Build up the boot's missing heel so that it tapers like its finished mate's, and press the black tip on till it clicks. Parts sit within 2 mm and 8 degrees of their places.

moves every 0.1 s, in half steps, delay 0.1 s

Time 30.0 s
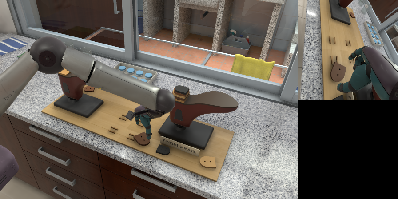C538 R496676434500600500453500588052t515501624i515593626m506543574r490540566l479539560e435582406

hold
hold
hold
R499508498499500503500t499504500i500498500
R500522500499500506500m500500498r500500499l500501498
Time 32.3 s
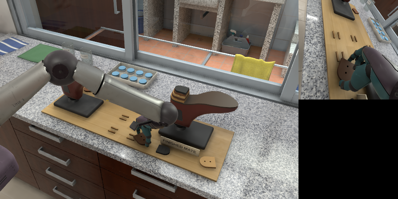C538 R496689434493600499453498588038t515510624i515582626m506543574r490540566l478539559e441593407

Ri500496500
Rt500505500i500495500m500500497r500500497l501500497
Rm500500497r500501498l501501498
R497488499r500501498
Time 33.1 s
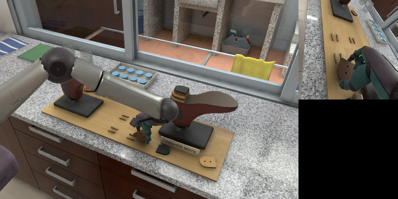C538 R496681435493600499453497588037t515510624i515582626m506543569r490541561l479541555e439588406

R472372515498522501500e438410503
R461370520497542499500e419396506
R455382523497558499500e403392506
R450400526497568499500
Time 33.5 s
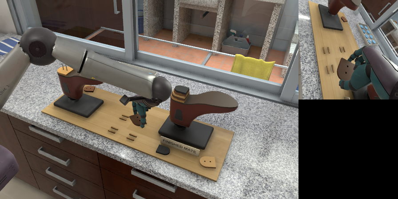C538 R489658438493600500477499597037t515511624i515582626m506543568r490541561l479541555e426571407

R448412530497572499500
R443420533497574499500
R438426536496574498500
R432434538496574498500
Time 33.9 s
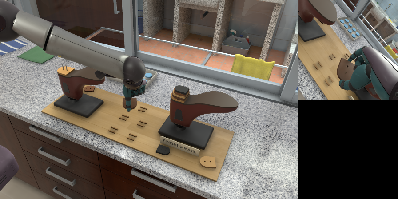C538 R480645444494600500521501598037t515511624i515582626m506543568r490541561l479541555e406556406

R427440541497574499500
R425448542497574499500
R423452546496574500500
R424460545496570500500
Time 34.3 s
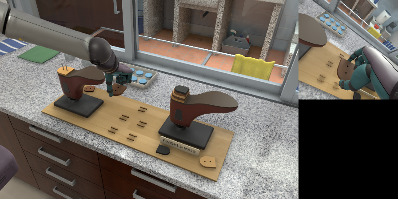C538 R469637451494600500556503583037t515511624i515582626m506543568r490541561l479541555e384546402

R429466544497566499500e401484489
R434472541499562498500
R434478541499560498500e417500507
R432480542497560499500e425504512
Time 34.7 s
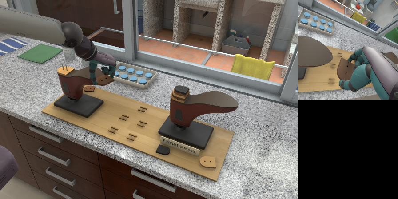C538 R457632458495600501583504556037t515511624i515582626m506543568r490541561l479541555e368544400

R429482544497564499500e421512528
R424484548497568499500
R419486551497572499500
R415488553497574499500
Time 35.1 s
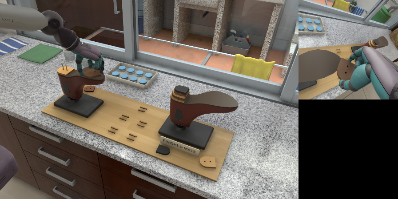C538 R442629467496600502599504515037t515511624i515582626m506543568r490541561l479541555e353547407

R415490553497576499500
R414496551497576502500
R411500553497576502500
R406506557497574502500
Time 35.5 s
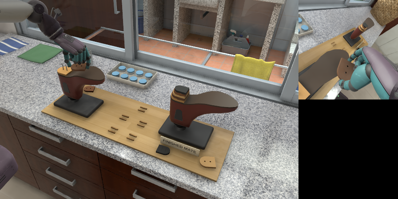C538 R428628477497600503596503471037t515511624i515582626m506543568r490541561l479541555e337560421

R402510559497564502500
R402514559498546504500
R414514551499528503500
R433512540
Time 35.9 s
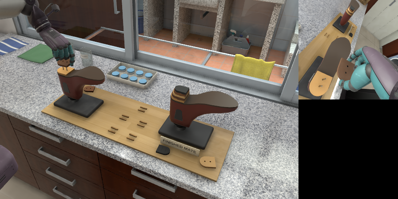C538 R412630487498600503585503447037t515511624i515582626m506543568r490541561l479541555e330570430

R455510526
R477506512
R492502503499500503500
R499500498
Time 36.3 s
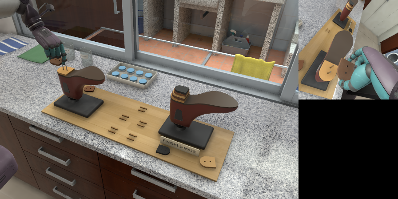C538 R407631489498600503584503446037t515511624i515582626m506543568r490541561l479541555e329572431

hold
R501500497
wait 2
R504500495
R506500494
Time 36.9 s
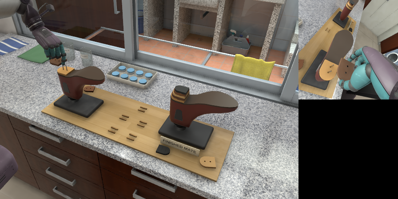C538 R407631489497600503584504446037t515511624i515582626m506543568r490541561l479541555e329572431

hold
hold
hold
R506502510
R510504524499502503500
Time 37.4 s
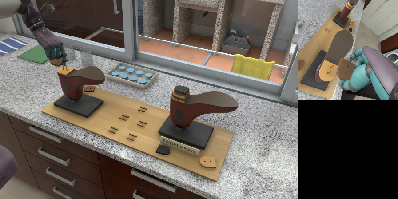C538 R408631489497600503584504446037t515511624i515582626m506543568r490541561l479541555e329572432

R516510537
R518516541498502504500
R514522529499500503500
R509522518
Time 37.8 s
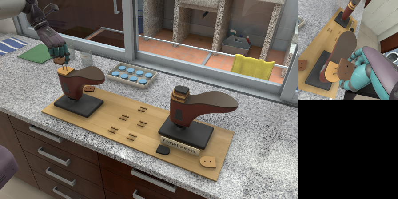C538 R411634496495600501583504445037t515511624i515582626m506543568r490541561l479541555e334576438

R503520505
R502516499
R502516496
R501514497
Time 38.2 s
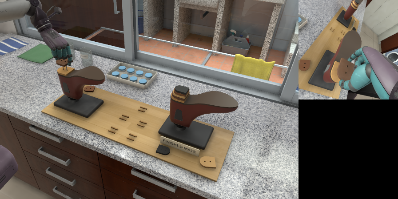C538 R411637497495600502584505445037t515511624i515582626m506543568r490541561l479541555e334577439

R501514497
R501516497
R501522497
R502526496e494518509
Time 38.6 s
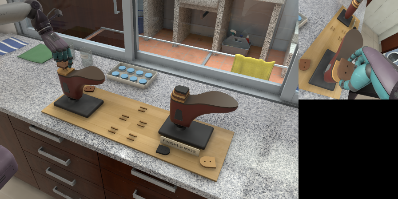C538 R411640497495600502584505445037t515511624i515582626m506543568r490541561l479541555e334578440

R502528496
R502524496
hold
hold
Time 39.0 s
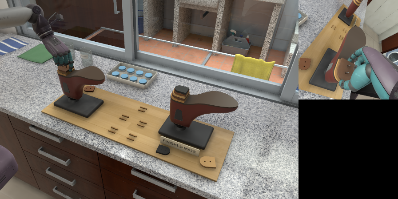C538 R411645497495600502584505445037t515511624i515582626m506543568r490541561l479541555e333581441

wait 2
Rt500502500i500498500
Rt501500500i500499500
R502496499t500498500i500502500
R501492497t500496500i500504500
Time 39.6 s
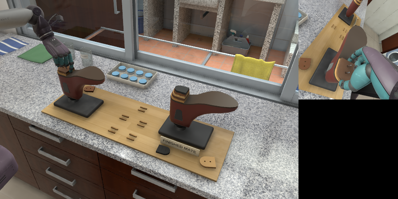C538 R411645497495600502584505445039t515509624i515584626m506543568r490541561l479541555e333581441

R506480494t500494500i500506500m500500502r500500501l500500501
R511466488t500496500m500500504r500500502l500500502
R530450472m500500504
R551442454m500500503r500500502l500500502
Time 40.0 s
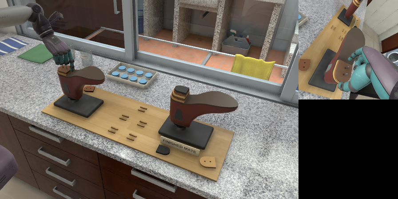C538 R412640496495600502584505445046t515504624i515589626m506543572r490541563l479540557e334579439

R580446431m500500502r500500502
R600458414500496500500r500500502
R614472403500492500500m500500501l500499501
R620484397501488497500
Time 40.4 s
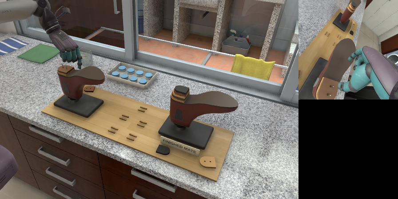C538 R428632483495600502585505447047t515504624i515589626m506543574r490541565l478540558e339571436

R621494396501484497500
R623502395501482497500l501499501e550466485
R624508397501480497500
R625514398501480497500
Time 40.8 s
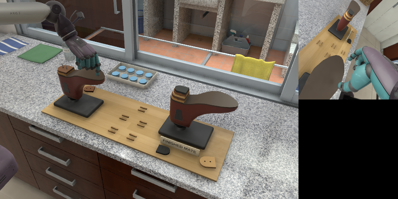C538 R451633464495600502590505457047t515504624i515589626m506543574r490541566l479539560e348564433

R625518398500480496500
R626520400500480496500
R626524403500480496500
R624526404501480497500
